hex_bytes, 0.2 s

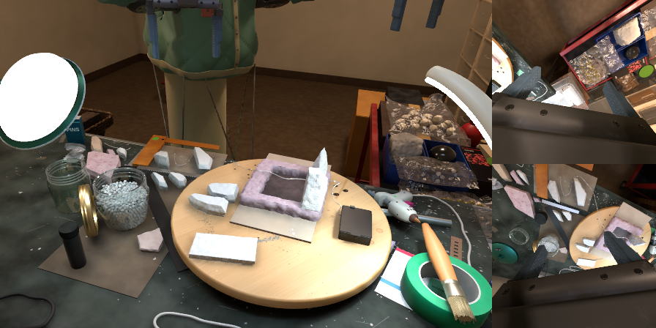R -105 153 663, 0 100 -8, 95 3 30, 100. L 395 121 866, 0 100 0, 88 0 47, 110. Camera 1189, 2 51 86, 100 -3 0

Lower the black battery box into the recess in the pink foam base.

67B9658FD83179692A2778087FE7FC8008007FE000
